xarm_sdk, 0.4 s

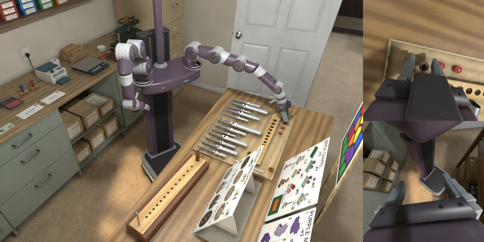R 147 -261 151, -56 48 -68, 65 76 0, 94. L 632 546 59, 39 24 -89, 52 -85 0, 44. Base. Camera 1432 -744 1147, -66 40 -63, 52 85 0
right.set_servo_cartesian([147.3, -261.0, 150.5, -179.8, -47.2, 139.4])
right.set_gripper_position(850)
left.set_servo_cartesian([632.1, 545.9, 59.4, -179.8, -27.0, 31.4])
left.set_gripper_position(401)
base.move(0.0, 0.0, 0.0)

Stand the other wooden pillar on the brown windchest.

right.set_servo_cartesian([147.2, -261.2, 150.5, -179.8, -47.3, 139.4])
left.set_servo_cartesian([632.7, 544.2, 59.7, -179.8, -27.1, 31.4])
base.move(0.0, 0.2, 0.0)
